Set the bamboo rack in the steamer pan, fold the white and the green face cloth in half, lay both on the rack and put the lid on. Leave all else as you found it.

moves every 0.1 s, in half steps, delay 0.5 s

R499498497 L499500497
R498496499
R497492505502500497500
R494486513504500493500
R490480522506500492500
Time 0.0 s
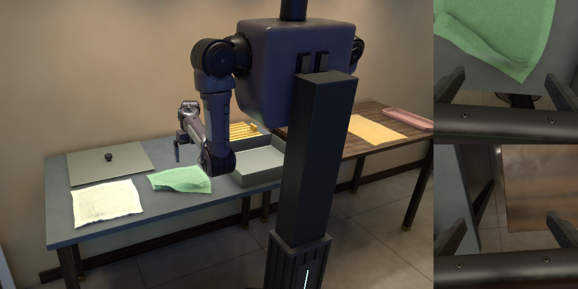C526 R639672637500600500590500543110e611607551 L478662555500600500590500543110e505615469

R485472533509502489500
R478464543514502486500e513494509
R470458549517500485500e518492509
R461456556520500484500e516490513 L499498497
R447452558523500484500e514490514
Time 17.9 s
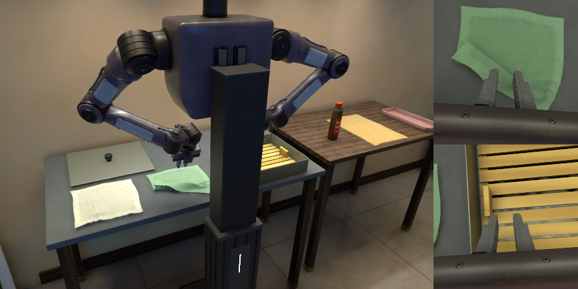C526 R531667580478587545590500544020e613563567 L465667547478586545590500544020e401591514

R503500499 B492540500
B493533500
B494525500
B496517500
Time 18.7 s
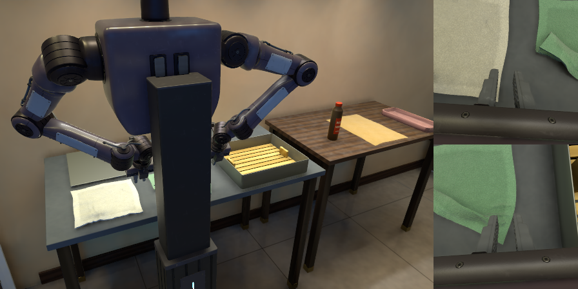C526 R495667551478587545590500544020e574563536 L428667519478586545590500544020e362591483

hold
hold
hold
hold
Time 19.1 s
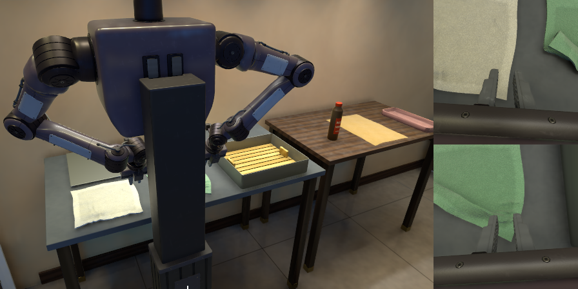C526 R493667550478587545590500544020e572563535 L427667517478586545590500544020e360591482

hold
hold
R489500495500494500540 L492500497500506500540
R476500493499486497500 L481500497500514500500
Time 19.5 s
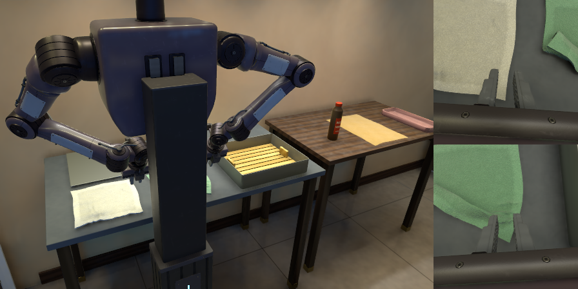C526 R494667550478587545590500544020e572563535 L427667517478586545590500544020e360591482

R459500492499478497500 L467500495497522501500
R447500489499472497500 L457502496496530502500
R443500488499468497500 L453504495496534502500
R443500488498466496500 L453502495497536501500
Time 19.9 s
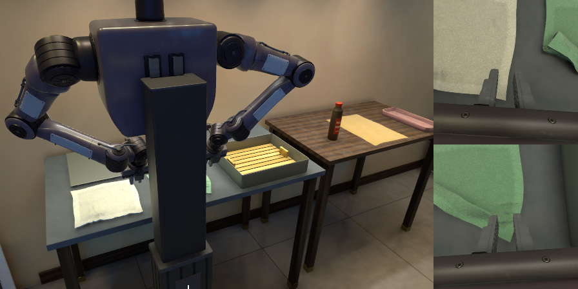C526 R493667550478587545590500544020e572563535 L427667517478586545590500543020e360591482

R445502490499466494500 L453502495497536501500
R442502490498466496500 L455502496497536501500
R443502488498466496500 L455502496494534501500
R445502490498466496500 L453502495494534501500
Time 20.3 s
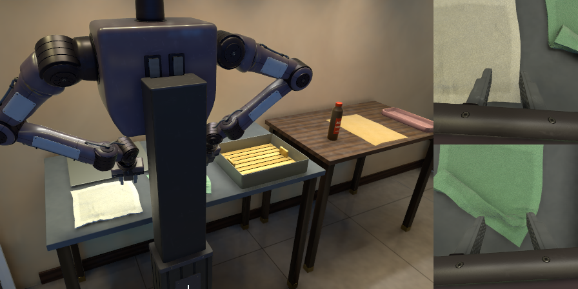C526 R482668548471588539578498563060e570567536 L418668517487588547597502522051e349588461

R444504487498466496500 L454502493496536502500
R444502487499466497500 L454504493496536502500
R446502488499466497500 L454504493494534501500
R445502490498466496500 L454502493494534501500
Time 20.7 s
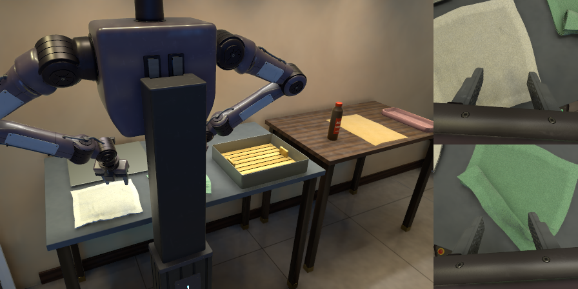C526 R469668546465589529559497581060e566573538 L408668517499589546600503495060e342577447

R445502490498466496500e452532526 L454502493496536502500
R446502488498466496500 L454502493496536502500
R447502489498464496500 L453502495496534502500
R448502487498466496500 L453502495497534501500
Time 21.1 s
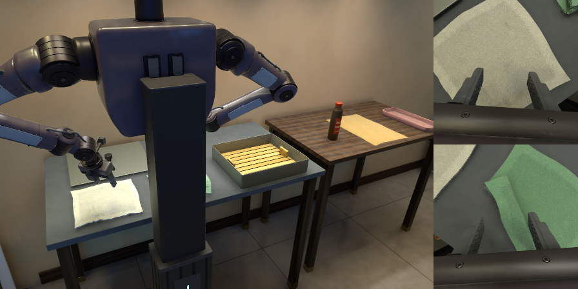C526 R459669544462590520539496592060e561578540 L398669516509590542596504472060e339569443

R448502487498466496500 L454502493494534501500
R447502489501466496500 L455502492494534501500
R447500489501466496500 L454502493496536502500
R447500489498466496500 L451502494496534502500
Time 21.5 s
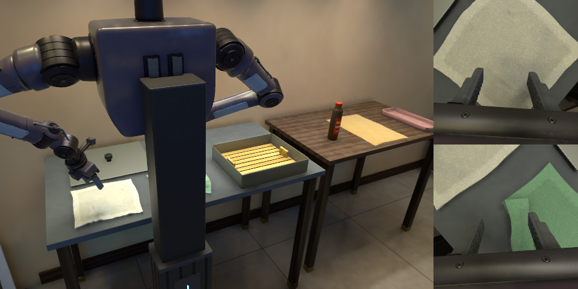C526 R446670542461592508513497599060e551586545 L388670515518592536585504447060e336562441

R450502488498466496500 L454502493496534502500e496494521
R455502492498470496500 L458500494496532502500
R466500494499476497500 L469500496497524501500
R477498494500484500500 L481500497497516501500
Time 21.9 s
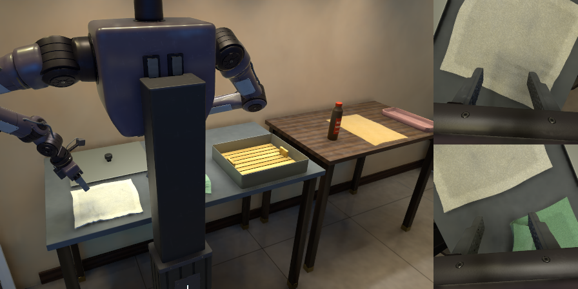C526 R434670540463593498486497599060e537592549 L377670513526593526567502426060e335559440

R492498494500492500500 L492498497499508502500
hold
hold
L503500499500500500500
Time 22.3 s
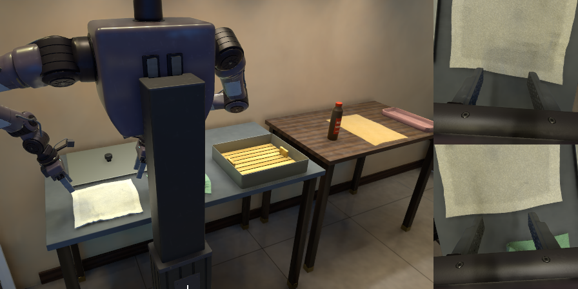C526 R423671538468594487463500593060e522595553 L367671512531594517547500412060e334557443

hold
hold
hold
R504500501
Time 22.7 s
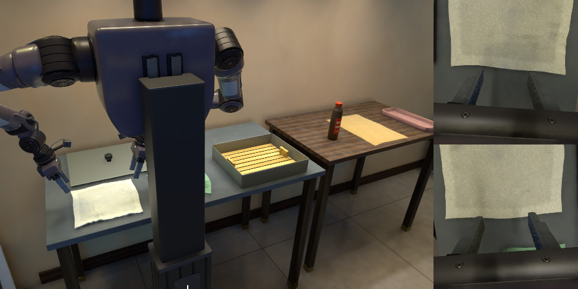C526 R420671538469594486458500591060e517595554 L365671512531594514542500409060e334557445

L506498499
R504500501
hold
hold
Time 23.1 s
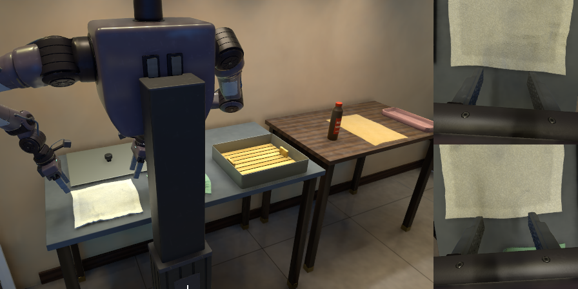C526 R420671538469594486458500591060e517595554 L365671512532594514542500409060e334558445

hold
R497518498 L506516502
R492538494 L514538504
R485560490 L520560506
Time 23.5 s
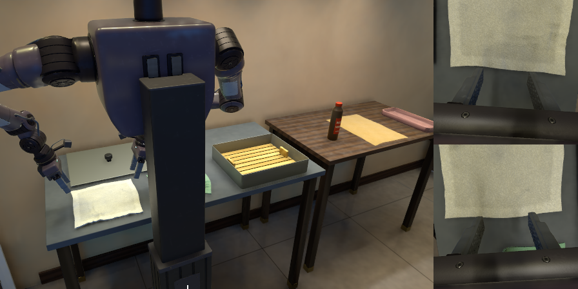C526 R421671538469594486458500591060e517595554 L365671512531594514542500409060e334558445

R481572489 L525572509
R482566491 L522566507
R488552492 L517552507
R494538494 L512536503
R499528494 L509526501
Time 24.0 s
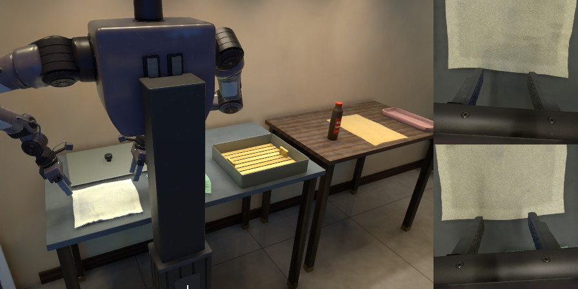C526 R420675537469594486458500591060e516596553 L366675513532594514542500409060e335560447

R498522496 L506522502
R499520497500500500460 L504520501500500500460e507510519
R501512498500500500490 L503512499500500500490
R501510498500500500490 L503510499499500502490
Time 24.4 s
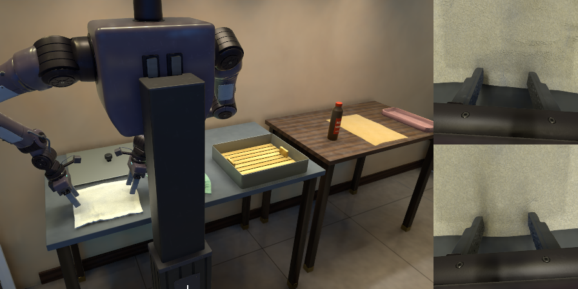C526 R415691536469594485458500591060e509600548 L371691515532594514542500409060e338570455

R500510500500500500490 L503510499499500502490
R501512503500500500490 L503510499500500500500
R503512502501500498490 L501510498500500500490
R508512496499500497490 L501510498500500500490
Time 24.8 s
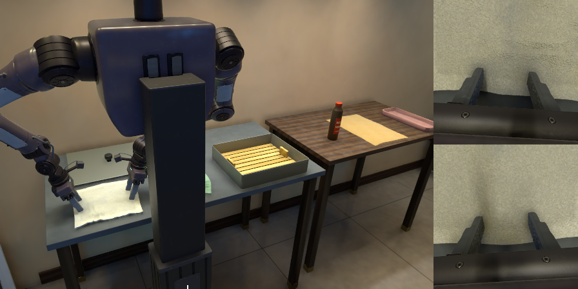C526 R415695535469594486458500591060e507601547 L371695515532594515542500409060e339572458

R510512492498500499490 L501510498500500500490
R506512499501502498490
R506512502501500498490
R506512502501500498490 L501510498499500502490
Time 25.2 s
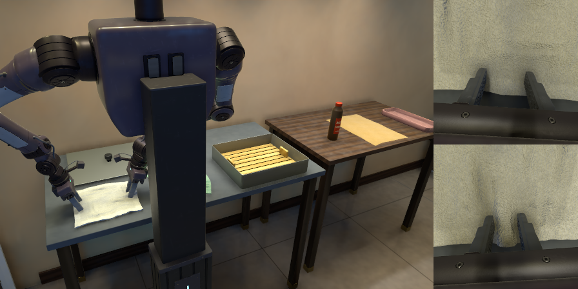C526 R414695535468594486458500591038e506601547 L371695515531594514542500409051e339572458

R506512499501500498490 L501510498499500502490
R507512500501500498490 L502510497500500500490
R507512500498500499491 L502510497500500500490
R508512498499500497491 L502510497499500502490
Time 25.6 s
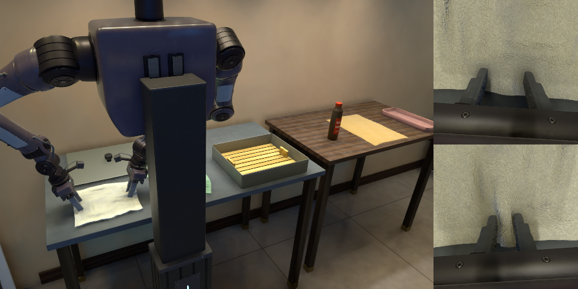C526 R414695535468594486458500591023e506601547 L371695515532594515542500409043e339572458

R508512498501500498491
L502510497500500500490
R506512502501502498494 L501510496500500500490
R506512502499502497494 L501510496499500502490
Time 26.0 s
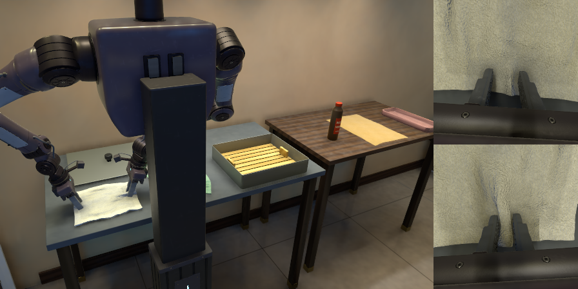C526 R414695535468594486458499591019e506601547 L371695515531594515542500409034e339572458

R506512502499500497494 L501510496499500502490
R506512502501500498495 L501510498500500500491
R506512502501500498495 L501510498498500499492
R506512502501500498495 L501512498499500502495
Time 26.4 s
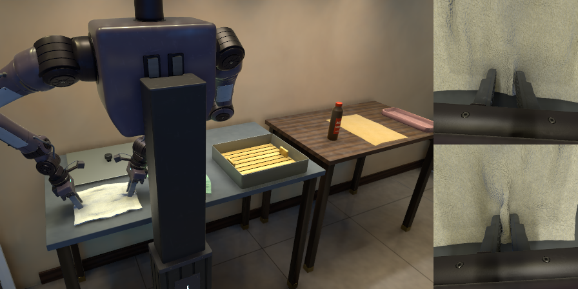C526 R414695535468594486457499591013e507601547 L372695515531594515542500409025e339572458

L501512498499500502495
L499510497500500500495
hold
hold
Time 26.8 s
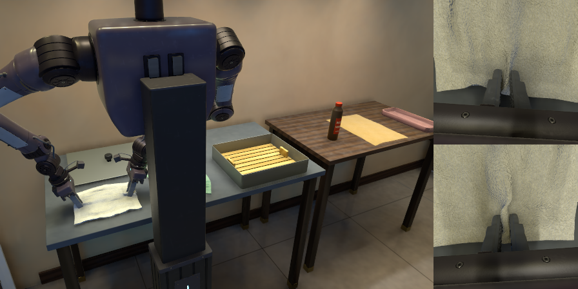C526 R414695535468594485458500591010e506601547 L372695515532594515542500409010e339572458

hold
hold
hold
hold
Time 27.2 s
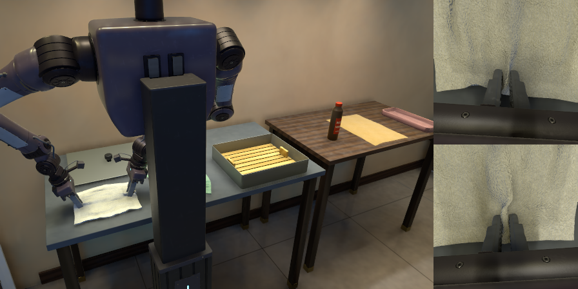C526 R414695535468594485457500590010e506601547 L372695515532594515542500409010e339572458

R507494500e504496508 L502494497
R508476498e511494512 L503476492
R507454493e516492513 L506456492
R511436483e521488512 L509438482
R517428475 L513426473
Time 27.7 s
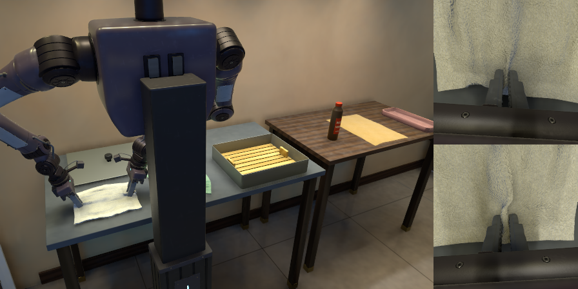C526 R414695535468594485457500590010e506601547 L372695515532594515542501409007e339572457

R521424468 L516422465500500500490
R522422464 L517422461
R520426466 L516426465
R513452480 L509450479
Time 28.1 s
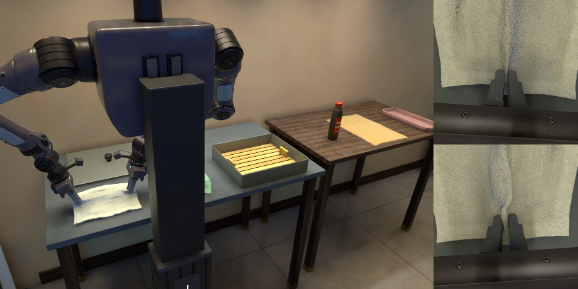C526 R415688534469594486458500591008e510599549 L372688514532594515542500409005e337566452

R503482499 L499480497
R492512526 L489512524
R483534547 L480534544
R477542557 L475542556499500502500
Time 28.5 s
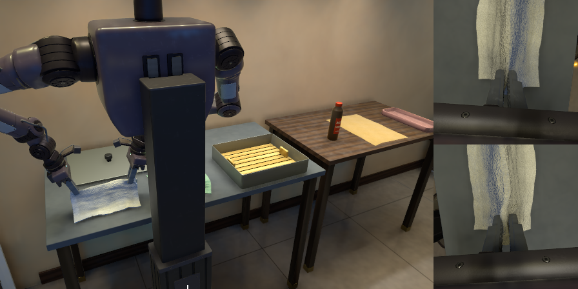C526 R419671527469594486458499591008e515598551 L375671506531594515542500409005e335556440

R475542560 L473542559e503530564
R476546558 L475544556
R480550556 L477548552
R480554552 L480552549
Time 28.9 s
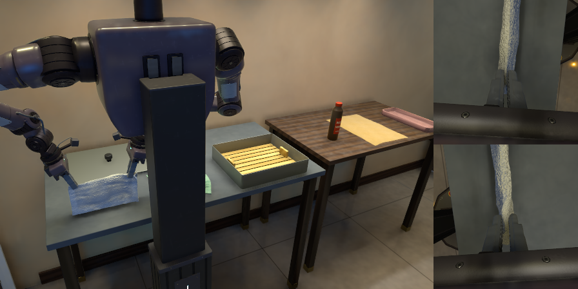C526 R419668527469594486458500591009e514597551 L374667507532594515542500409004e335556441

R481554550 L478552548
R483546547 L480544544
R486538543 L483536539
R487526537 L485524533
